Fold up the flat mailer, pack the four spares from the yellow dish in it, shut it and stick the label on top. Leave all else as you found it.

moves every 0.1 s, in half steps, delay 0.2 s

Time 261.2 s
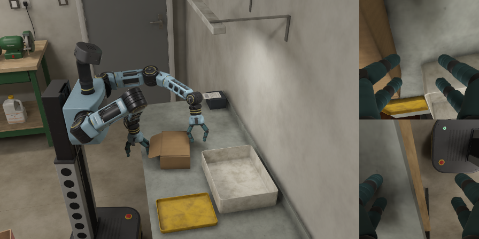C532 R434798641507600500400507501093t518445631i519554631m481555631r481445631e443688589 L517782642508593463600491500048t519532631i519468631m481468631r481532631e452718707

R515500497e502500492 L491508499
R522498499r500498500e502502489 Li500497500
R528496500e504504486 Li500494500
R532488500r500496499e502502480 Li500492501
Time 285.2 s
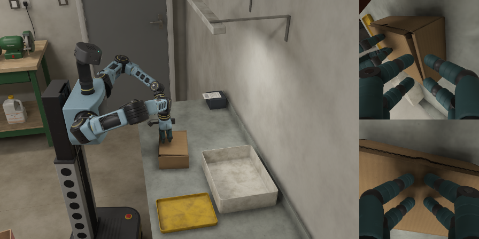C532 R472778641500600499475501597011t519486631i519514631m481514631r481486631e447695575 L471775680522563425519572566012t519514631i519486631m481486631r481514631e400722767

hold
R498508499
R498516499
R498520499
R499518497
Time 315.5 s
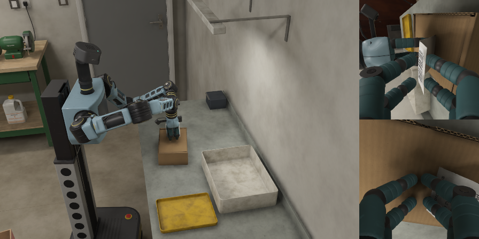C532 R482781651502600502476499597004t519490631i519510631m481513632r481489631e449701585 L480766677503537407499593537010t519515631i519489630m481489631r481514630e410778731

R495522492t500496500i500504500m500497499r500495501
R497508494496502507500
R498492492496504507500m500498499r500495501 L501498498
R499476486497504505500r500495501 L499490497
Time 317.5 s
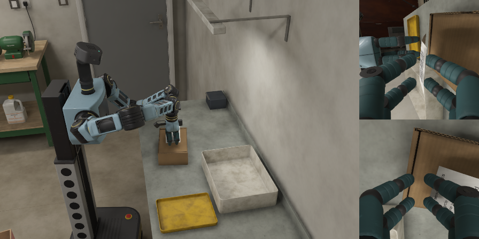C532 R482770624499600500478500597011t519486631i519514631m481514631r481486631e443694562 L481762656501538407499593538010t519515631i519489630m481489631r481514630e416778723

hold
L495500501
hold
hold
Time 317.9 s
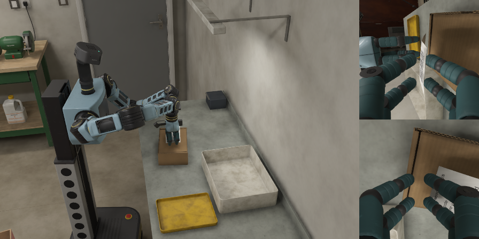C532 R482770624499600500478500597011t519486631i519514631m481514631r481486631e443694562 L481762656501538407499593538010t519515631i519489630m481489631r481514630e416778723

hold
L498502499
L498516503
R496498502 L498532511
R497498517 L498546515
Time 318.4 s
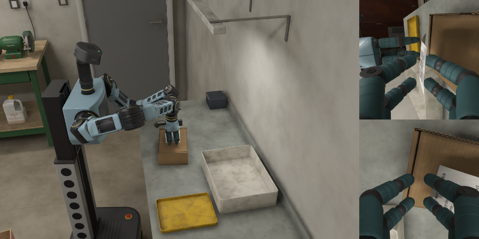C532 R482770624499600500478500597011t519486631i519514631m481514631r481486631e443694562 L481762656501538407499593538010t519515631i519489630m481489631r481514630e415779724

R497500537 L497550517
R496510558 L496548514
R496522570 L498540511
R497538561 L499530506
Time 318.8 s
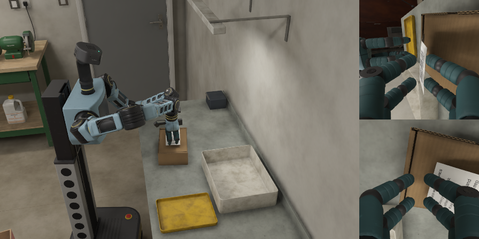C532 R482769627499600500478500597011t519486631i519514631m481514631r481486631e444694564 L481768658501538407499593538010t519515631i519489630m481489631r481514630e412780725

R498550543 L499520502
R498552520
R497546505
R496536500
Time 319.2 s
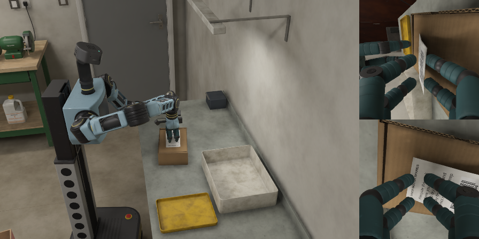C532 R482776638499600499478500598011t519486631i519514631m481514631r481486631e448698574 L481775660501537407499593537010t519515631i519489630m481489631r481514630e410781725

R498526499
R498520499
R498518499m500504502
R498518499
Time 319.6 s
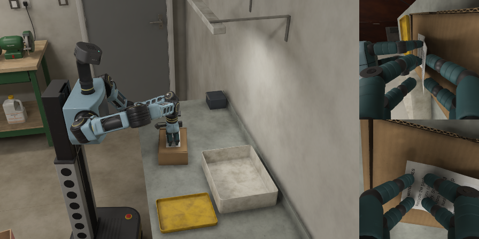C532 R482781638500600500478500598011t519486631i519514631m481511630r481486631e448699574 L481775659501538407499593538010t519515631i519489630m481489631r481514630e410781725

Rm500505502r500500501
hold
Rm500506503r500500502
Rm500507503 L500500500
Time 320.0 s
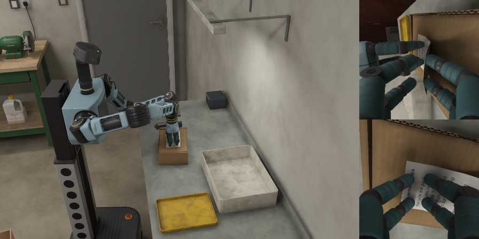C532 R482781638501600500478500598011t519486631i519514631m481511630r481486630e449700574 L481775659501538407500593538010t518516631i519489630m481489631r481515630e410781725

hold
Rm500508503r500500502
hold
Rm500508503 L500500507e500502496
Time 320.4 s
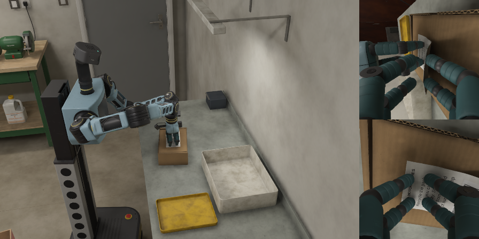C532 R482781638501600500478500598012t519486631i519514631m481511630r481487630e448700574 L481775659501538407500593538010t518516631i519489630m481489631r481515630e410781725

Ri500499500m500509503 L500500512t500499500
Rr500499502 L500500519
L501498526
Rm500509503r500498502 L500496539r500499500
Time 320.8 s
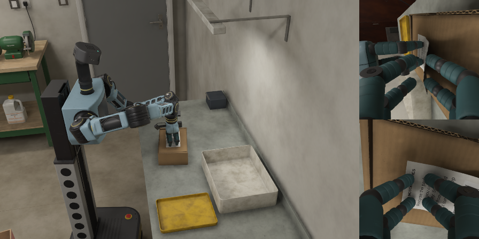C532 R482781638501600500478500598012t519486631i519514631m481512630r481487631e448700574 L481775660501538407500593538011t518516631i519489630m481489631r481515631e410781724

Rm500509503 L500492551
Rr500494502 L500484567t500498499
R496518495m500504503r500492503 L501476582r500496498
Rm500501503 L499468585t500502500i500494501m500494501r500500499
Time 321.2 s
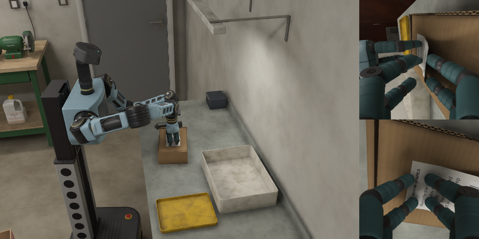C532 R482781639501600501478499597011t519487631i519514631m481519631r481491631e449700574 L480775665501537407499593537011t518516631i519489630m481489631r481519632e409780728

Rr500492503 L498464582e505480531
Rm500501502r500492502 L499464573
Rr500492502 L499470560
Rm500501501r500491502 L502480536m500499500
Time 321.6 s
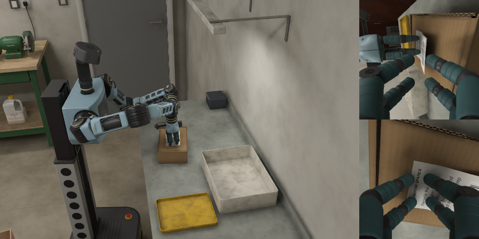C532 R482781639501600501478499597011t519487631i519513631m481517632r481489631e449700574 L480770678502538407499593538015t518517631i519485631m481485631r481516631e409777733

Rm500500501
L501496503
Rr500491502
Rm500499501
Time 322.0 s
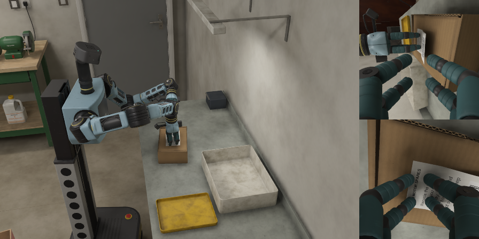C532 R482781639501600502477499597011t519487631i519513631m481516632r481488631e448700574 L480766686501538407499593538018t518517631i519483631m481483631r481517631e410775735

L500500496
Rm500498501
Rr500492503
Rm500497501 L502500492
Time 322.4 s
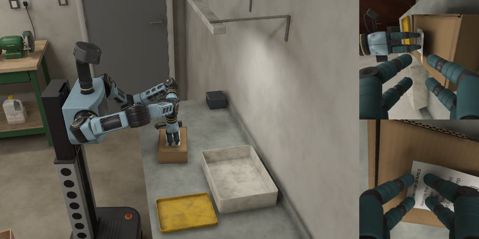C532 R482781639501600502477499597011t519487631i519513631m481516632r481486631e448700574 L480766686501538407499593538018t518517631i519483631m481483631r481517631e409775735

hold
hold
Rm500496501
Rm500496500
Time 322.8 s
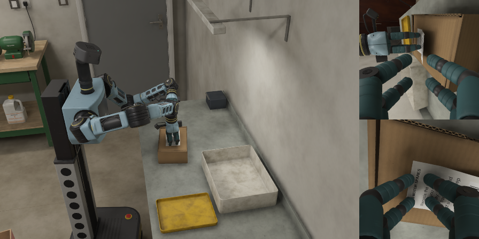C532 R482781639501600502477499597011t519487631i519513631m481516632r481486631e448700574 L480766686501538407499593538018t518517631i519483631m481483631r481517631e410775735

hold
Rm500495500
hold
R497516489m500495499
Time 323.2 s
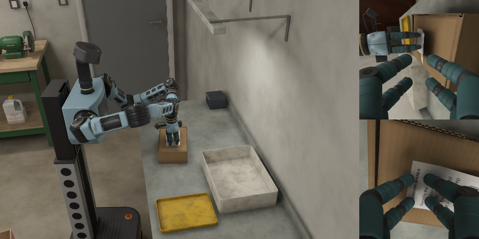C532 R482781639501600502477499597011t519487631i519513631m481516632r481486631e448700574 L480766686501538407499593538018t518517631i519483631m481483631r481517631e410775735

R496506491497502505500m500494499
R495496492497504505500
R495484497
R497476510m500499500
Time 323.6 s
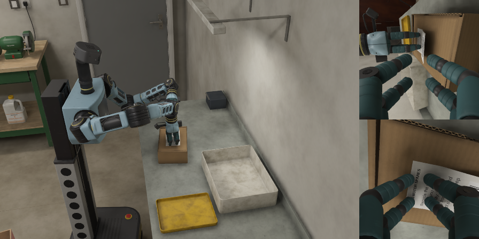C532 R482781639501600501478499597011t519487631i519513631m481513631r481486631e448700574 L481766686501538407499593538018t518517631i519483631m481483631r481517631e410775735

R495474539m500503500r500498501
R496482558r500505498
R498500559r500506498
R498516543r500505498
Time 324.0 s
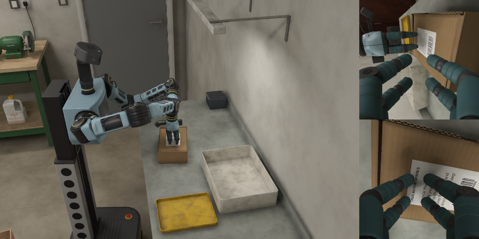C532 R482777642499600500479499598011t519487631i519513631m481512631r481480633e449699578 L481766685501538407499593538018t518517631i519483631m481483631r481517631e410775735

R498526522m500501500r500503499 L499500497
R499528506501500498500
R497524498
R497518498
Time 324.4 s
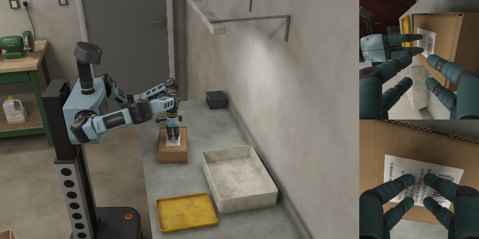C532 R482779649499600500479500598011t519487631i519513631m481513631r481485631e449701584 L481766686501538407499593538018t518517631i519483631m481483631r481517631e410775735

R497518498
R497514498
R497504498
R497494498i500501500
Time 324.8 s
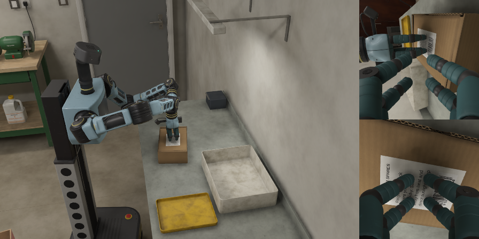C532 R482781649501600500479500598011t519487631i519513631m481514631r481486630e450701584 L480766686501538407499593538018t518517631i519483631m481483631r481517631e410775735

R497484501r500501501
R497476510
R496474535
R496484551
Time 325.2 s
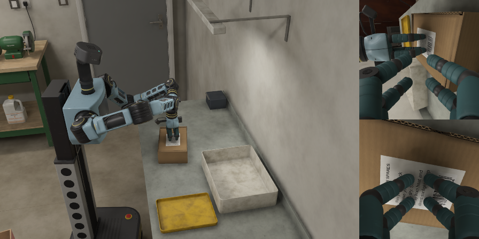C532 R482780650500600500479500598011t519486631i519514631m481514631r481486631e449701584 L481766686501538407499593538018t518517631i519483631m481483631r481517631e410775735

R497502552
R499516537
R499524518
R498526503
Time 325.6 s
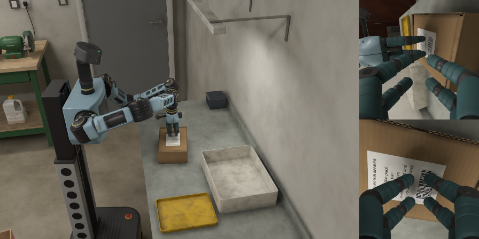C532 R481778657499600500479500598012t519486631i519514631m481514631r481486631e449702592 L481766686501538407499593538018t518517631i519483631m481483631r481517631e410775735

R497522498
R497518498
R497518498r500499500
hold
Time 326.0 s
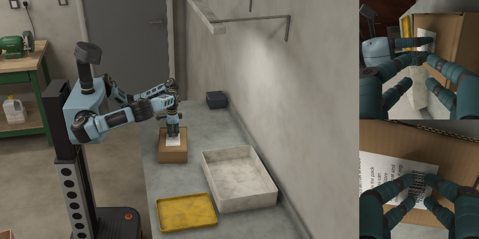C532 R482781659500600500479500598012t519486631i519514631m481514631r481487631e449704593 L481766685501538407499593538018t518517631i519483631m481483631r481517631e410775735

Rr500499501
hold
hold
R498504496 L498496508t500508500i500491500m500492500r500508500
R498486496 L497492517t500514500i500485500m500486500r500514500
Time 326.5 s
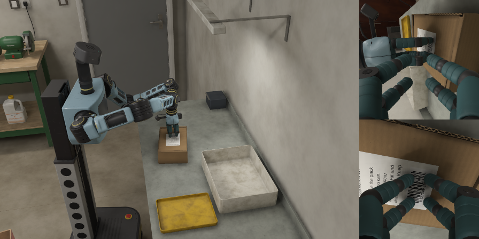C532 R481781659501600501479500598011t519486631i519514631m481514630r481486630e450704593 L481766686501538407499593538018t518517631i519483631m481483631r481517631e410775735

R497448489r500499502 L495490525i500487500
R494408478m500500501 L494488526e497488521
R487398444r500501500 L489488526e494484526
R479416409r500501499 L489488526e494480529
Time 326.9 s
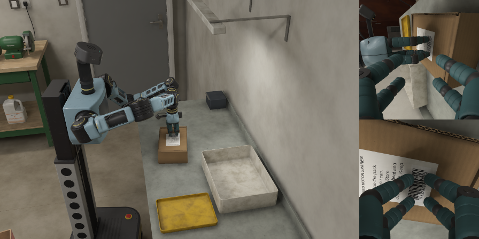C532 R482775658500600500479500598012t519486631i519514631m481514631r481485632e449700591 L481765689501537407499593537045t518531631i519470631m481470631r481530631e409774737

R478442380m500500499 L491488527
R478462364e471462381 L494490526
R478472360 L495490527
R477476359 L494490526e497484521
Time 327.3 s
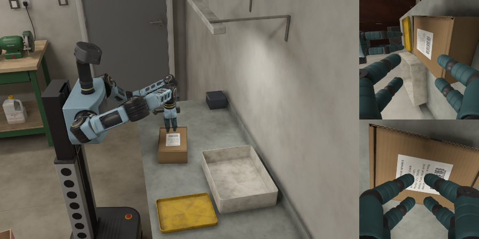C532 R479763641500600501479499598012t519486631i519514631m481514631r481486631e445692573 L479763694501538407499593538046t518531631i519469631m481469631r481531631e408772741

R475476358 L491488527e494480526
R475478365 L492490525e494478526
R481486403 L494492518e497484517
hold
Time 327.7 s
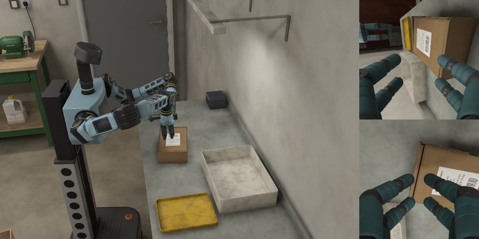C532 R475759618500600501479499598012t519486631i519514631m481514631r481486631e437689553 L479762699501538407499593538046t518531631i519469631m481469631r481531631e407769745

hold
R498500496 L499500502
L497500501
hold
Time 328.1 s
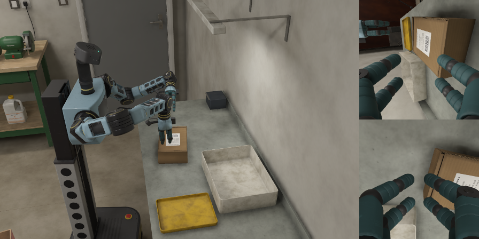C532 R474758612499600501479499598012t519486631i519514631m481514631r481486631e434690548 L479761700501538407499593538046t518531631i519469631m481469631r481531631e406768746

R495496492t500487500i500512500m500512500r500487500
R495492485t500482500i500517500m500517500r500482500
R496488479
R494486475t500493500m500509500
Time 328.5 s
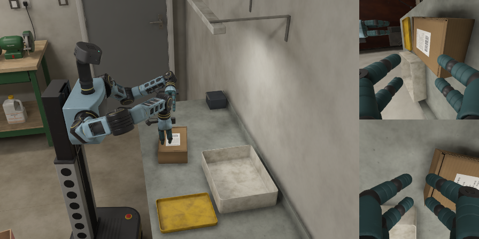C532 R474758611499600500479500598024t519480631i519519631m481519631r481481631e434690548 L478761700501538407499593538046t518531631i519469631m481469631r481531631e406768746

R495484474
R493484473
R494488478
R494492487
